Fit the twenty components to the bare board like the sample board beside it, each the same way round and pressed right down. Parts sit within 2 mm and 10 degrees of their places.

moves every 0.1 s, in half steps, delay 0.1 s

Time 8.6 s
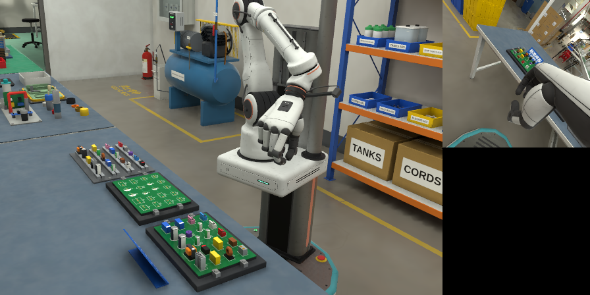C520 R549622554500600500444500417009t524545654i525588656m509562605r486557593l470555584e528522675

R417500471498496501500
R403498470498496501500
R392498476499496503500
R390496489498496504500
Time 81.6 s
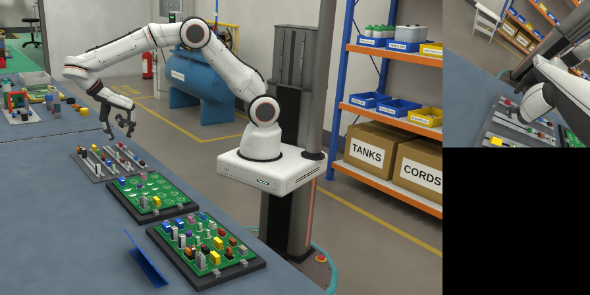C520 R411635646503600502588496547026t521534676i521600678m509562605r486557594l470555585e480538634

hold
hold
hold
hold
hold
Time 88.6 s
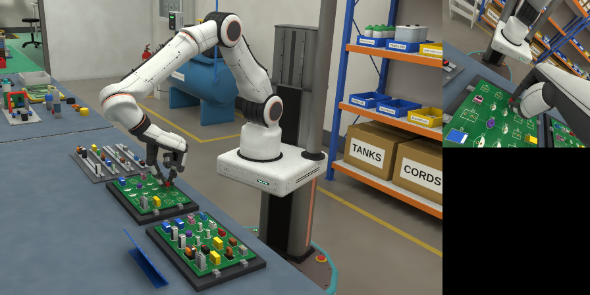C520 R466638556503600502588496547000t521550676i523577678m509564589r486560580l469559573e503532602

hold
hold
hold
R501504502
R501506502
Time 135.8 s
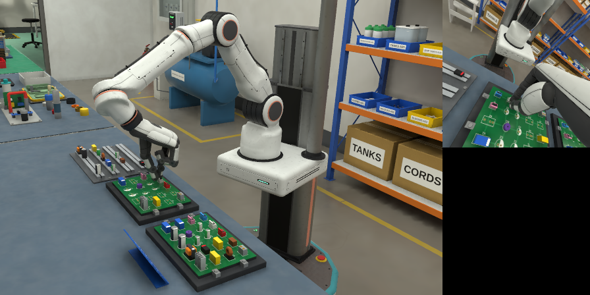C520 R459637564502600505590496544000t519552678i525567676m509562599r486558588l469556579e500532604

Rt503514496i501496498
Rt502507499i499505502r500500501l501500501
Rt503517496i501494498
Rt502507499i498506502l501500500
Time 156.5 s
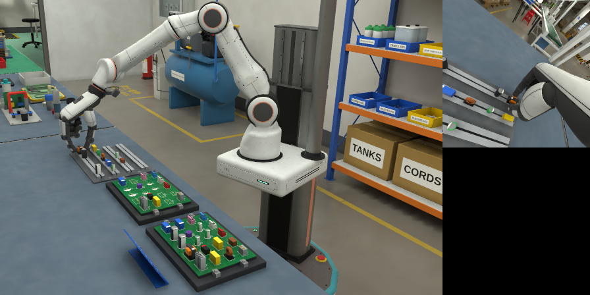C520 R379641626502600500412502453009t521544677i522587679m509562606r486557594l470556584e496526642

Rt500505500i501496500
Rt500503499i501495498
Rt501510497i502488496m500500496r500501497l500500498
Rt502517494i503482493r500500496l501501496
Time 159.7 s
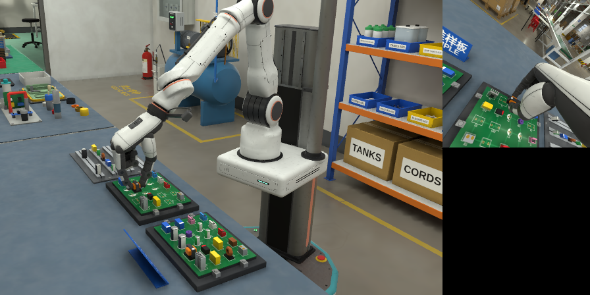C520 R447633533501600501412501453006t522546676i523583678m509564589r486561580l469560572e528517624

R505510497499500498500
R501504502
hold
R499500503
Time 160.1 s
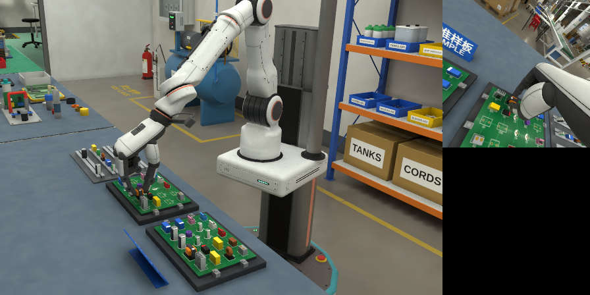C520 R448635532502600501412502453006t522546676i523583678m509564589r486561580l469560572e527517623

hold
hold
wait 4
R499498503
hold
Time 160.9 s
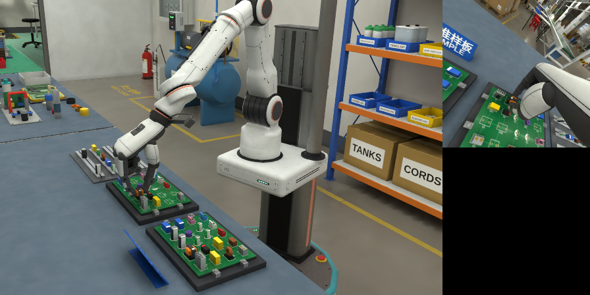C520 R448636532502600501412502453006t522546676i523583678m509564589r486561580l469560572e527517623

hold
hold
R498502501499496503500
R498506501498492504500
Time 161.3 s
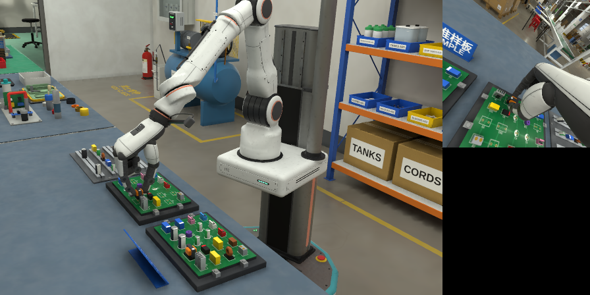C520 R448636532501600501412501452006t522546676i523583678m509564589r486561580l469560572e527517623

R499508503
R501506502
R501504502
hold
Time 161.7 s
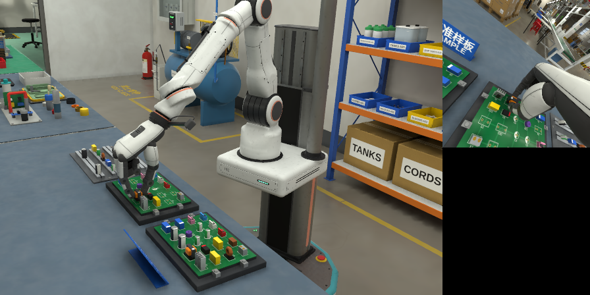C520 R447637532500600500413500450005t522546676i523583678m509564589r486561580l469560572e527517623

hold
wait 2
R502504503
R505508504
R505510504
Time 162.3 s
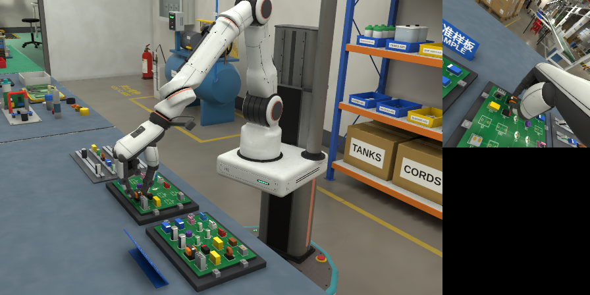C520 R447637532500600499413500450005t522547676i523583678m509564589r486561580l469560572e527517623

R503512505
hold
hold
R503516505t503522493i503477492
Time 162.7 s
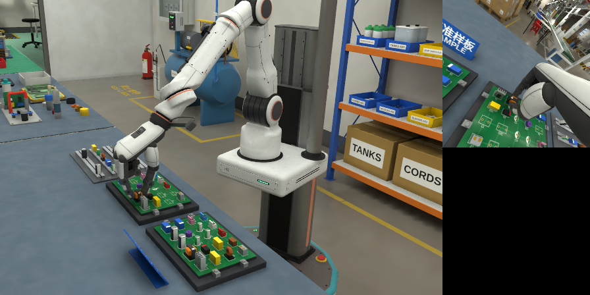C520 R447638532500600499413499450005t522547676i523583678m509564589r486561580l469560572e527517623

R504520507t505535486i506465484m500500501l501499501
R504524507t506540483i508460481
R502524508
R502524508t504539484i508459480m500500499
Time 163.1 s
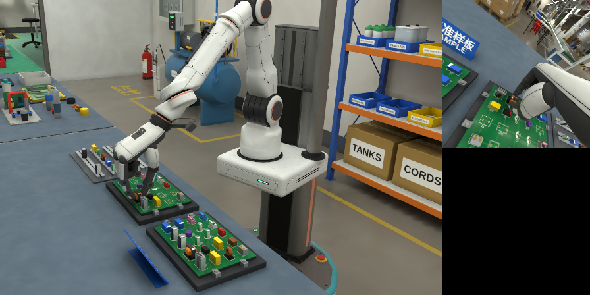C520 R447639532499600499414499450004t522548676i522583678m509564590r486561580l469559573e527517622

R503526510i508459480l500501499
hold
hold
R503510505t503530489i506468487
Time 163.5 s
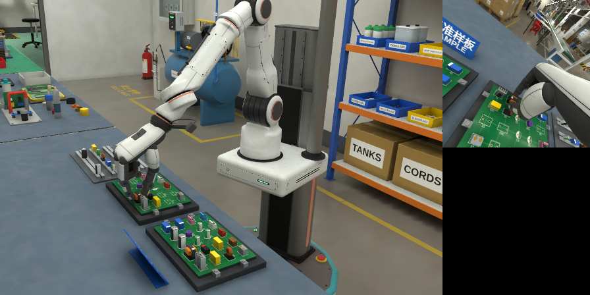C520 R448639532499600498413499450004t522548676i523583678m509564589r486561579l469560572e527517622

R503500501503500498500t501510497i502489497
R501498502t500499500i500501500
R501498502t500499500
R501494502t500499500i500501500
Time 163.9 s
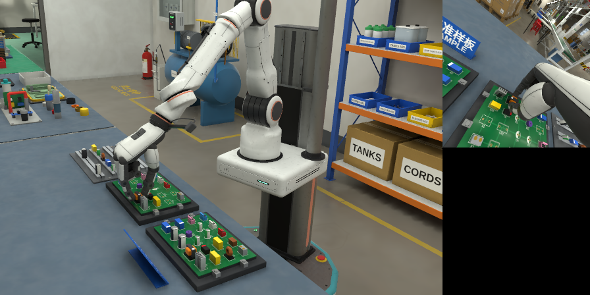C520 R448639532500600500413500450007t522546676i522585679m509564589r486561579l469560572e527517622

R501488502t500498500i500501500
R500478504t500494500i499506499m500499503r500499502l500499502
R496468509t500488500i499513499l501497504
R486472520t500486500i499517499m500498510r500497509l501497508
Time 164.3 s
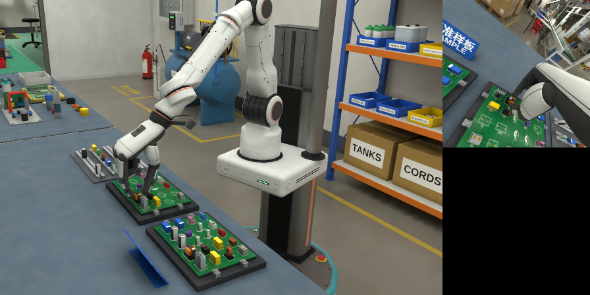C520 R447635533500600500413500450016t522540676i522591678m509563591r486560581l469558574e528516624

R473484534t500492500i500511500m500499506r500498505l501499504
R459494553i500504500m499499510r500496506l502497505
R448498566500502500500i500499500m499500508r500498505l501498504
R441498575
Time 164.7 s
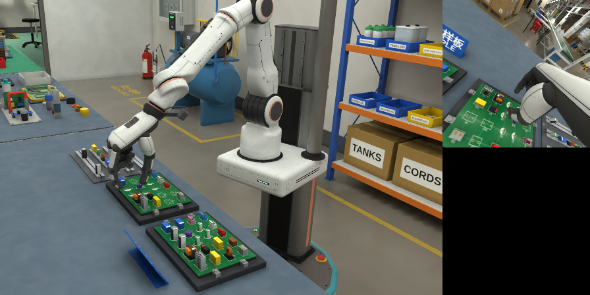C520 R439633543501600500413500450028t521532676i522602678m509561602r486556589l470554581e528516628

R439498578r500500503
R439498578m500501501r500500502l500501502
R437498579502502499500r500501502
R437498579r500501502
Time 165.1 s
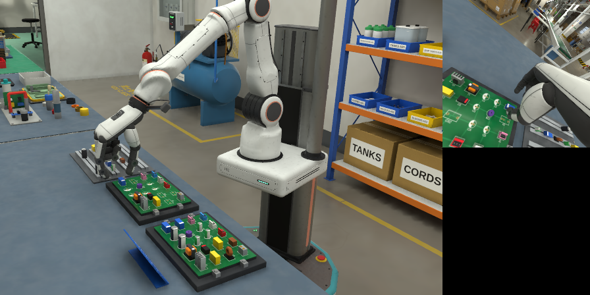C520 R426633560502600499413501451029t521532676i522602678m509562605r486557593l469555584e526516630

R439498578
R441500578
R442500572
R452498562501502502500
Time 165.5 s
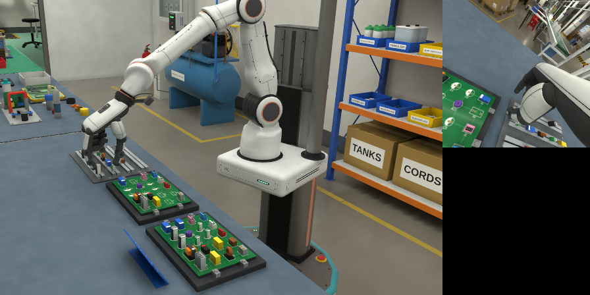C520 R412633576502600499413501451029t521532676i522602678m509562605r486557594l469555584e521517632

R466498545
R481500527
R492500514
hold
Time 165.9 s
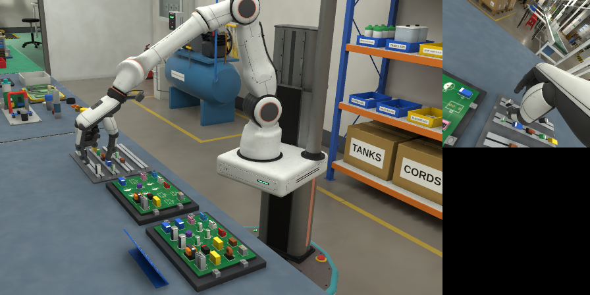C520 R407633582502600499412501452029t521532676i522602678m509562605r486557594l469555584e518517632

hold
hold
hold
hold
hold
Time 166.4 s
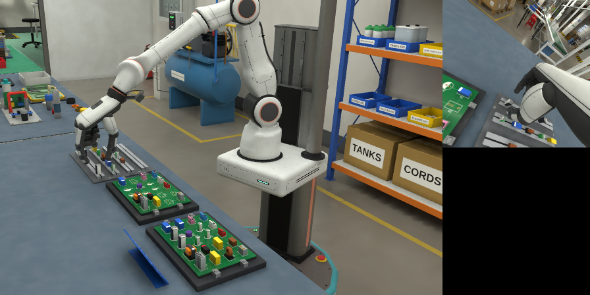C520 R407633582501600500412501452029t521532676i522602678m509562605r486557594l469555584e518517632

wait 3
R502514499499506498500t500504500i500496500
R502526499501510497500
R502530499502506499500i500496500
R501524502t500503500i500496500
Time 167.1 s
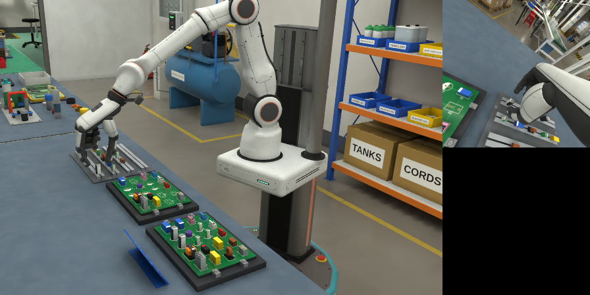C520 R407637582503600500410502456024t522535676i522599678m509562605r486557594l469555584e516518631

R501514502i500496500
Rt499503500i499496500
Rt499503500i499496500
Rt500503500i500495500
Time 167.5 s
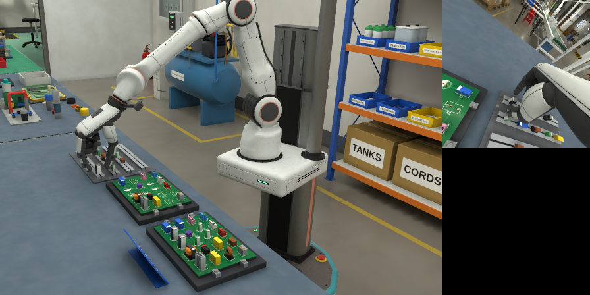C520 R407639582502600500410502456019t521538676i522595678m509562605r486557594l469555584e515518631

Rt500503500i500495500
Rt500503500i500495500
Rt500503500i500495500
Rt500503500i500494500
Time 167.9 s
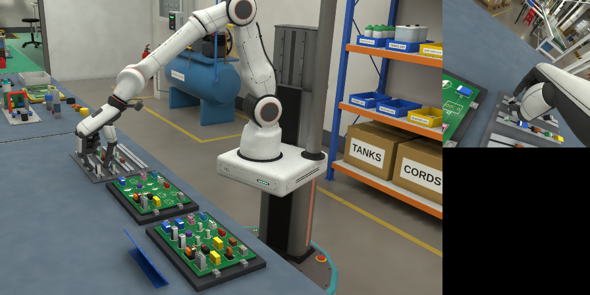C520 R407639582502600500410502456013t521542676i522590678m509562605r486557594l469555584e515518631

Rt500503500i500494500
Rt500503500i501494500
Rt500503500i501494500
R503500501t500503501i501494500
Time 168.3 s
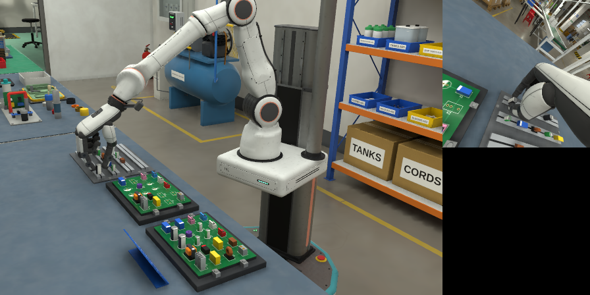C520 R407639582502600500410502456006t521545676i523583679m509562605r486557594l469555584e515518631

Rt500502500i500496499
Rt501510497i502488495m500500497r500500497l501500498
Rt502519494i504480492m500500495r500500496l501501496
Rt502522492i504478491r500500496
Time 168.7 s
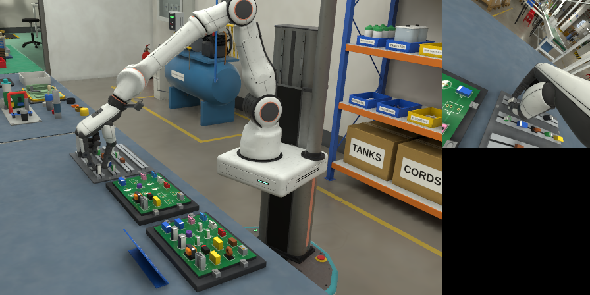C520 R407639582502600500410502456004t522546677i523581678m509562604r486557592l470555583e515518631

Rt502522493i503478492m500500495r500500496l501501496
Rm500500496r500500496l501501497
Rm500500496r500500496l501501497
R501496502i504477491m500500496r500501496l500501497
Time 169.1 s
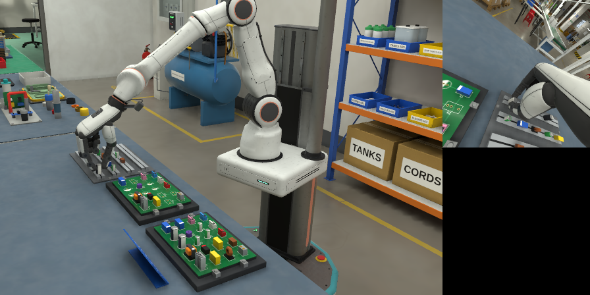C520 R407639582502600500410502456003t521548676i523581678m509562598r486557587l470557578e515518631

R501492502m500500496r500501496l500501497
R503480498m500500496r499501496l500501497
R511466491m500500496r499501496l500501497
R522458478m500500496
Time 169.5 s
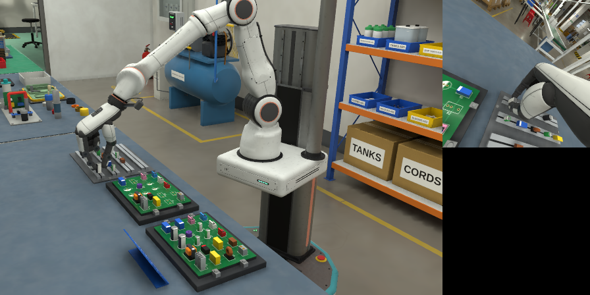C520 R408637581502600500410502456003t521547676i523580678m509563593r486558582l470558574e518518632

R537464463
R552476445500498500500m500501497r500502499
R561490433
R569498426
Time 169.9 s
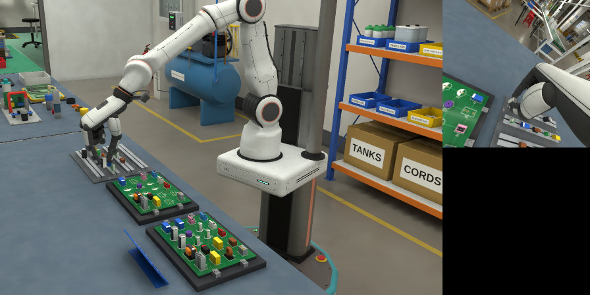C520 R416630572502600500410502456003t521547676i523580678m509564589r486559580l469559573e525516632

R571500423499498498500
R569500426499498498500
R558504437
R548508447499498498500
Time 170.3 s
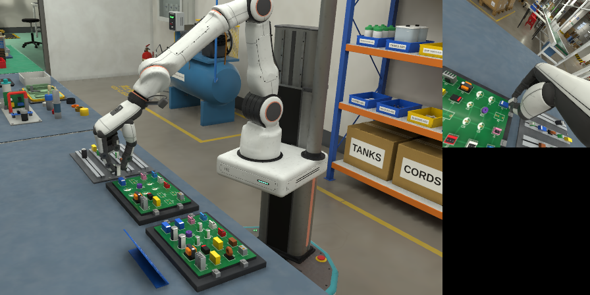C520 R431631556501600501411502455004t521547676i523580678m509564589r486560580l469559573e529515631

R533512465
R520514482
R508512493
R502508499
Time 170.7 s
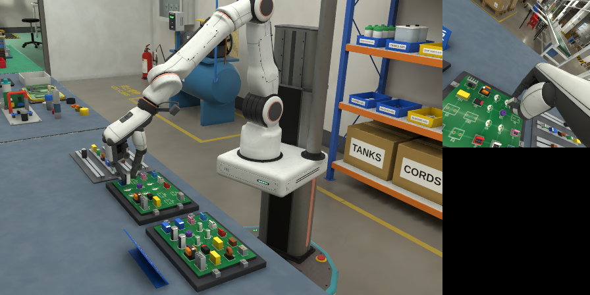C520 R437633550502600501411502454004t521547676i523580678m509564589r486560580l469559573e529516629

R499504503
R499502503
hold
hold
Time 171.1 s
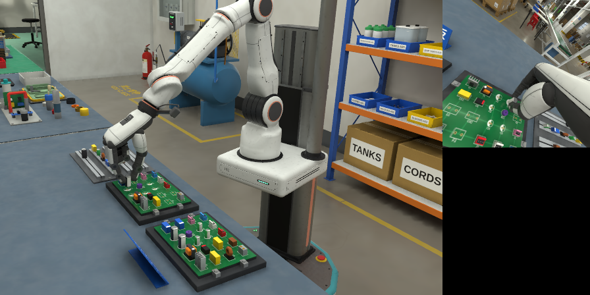C520 R437634550502600500411502454004t521547676i523580678m509564589r486560580l469559573e528516629

hold
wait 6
R497500502501504497500t504522493r499501499
R496504500503508494500
R495504498
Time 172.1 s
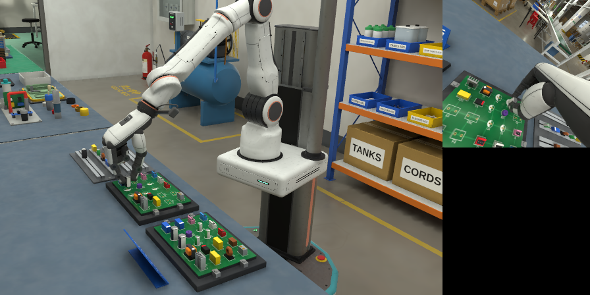C520 R436635550505600501410505457004t521547676i523580678m509564589r485561580l469559573e527516628

R499504498501502497500
R501504502500502500500
R502506503
R502504503
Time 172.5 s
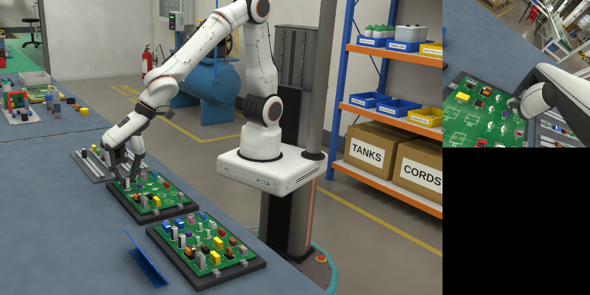C520 R436636549505600502409506458004t522547676i523580678m509564589r485561580l469559573e526516627

hold
R501502502
hold
hold
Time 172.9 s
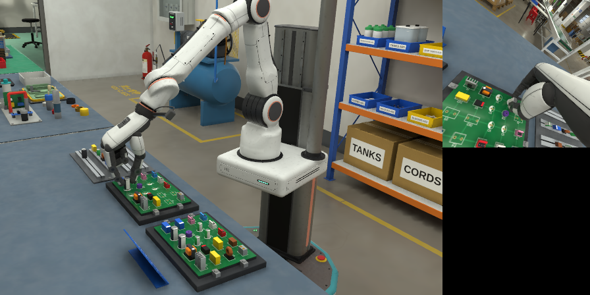C520 R436636549505600502409505458004t522547676i523580678m509564589r485561580l469559573e526516627

hold
R502504503
R502508503
R502510503
R502512503
hold
